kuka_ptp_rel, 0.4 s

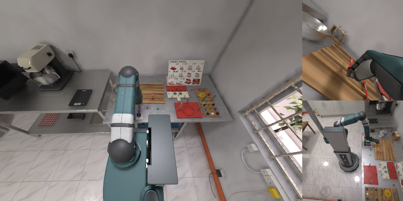R joints 91 63 107 -47 0, 64 -594 84, 0 -34 -94, -2 -94 34, 0, tips 17 43 124, 17 53 125, 6 44 71. Torso joints 779. Base. Head -90 53. Camera -60 99 922, 0 -60 -80, -100 0 0

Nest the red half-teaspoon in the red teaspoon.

PTP_REL {A1 1.00, A2 -2.95, A3 16.51, A4 -12.82, A5 -0.06}
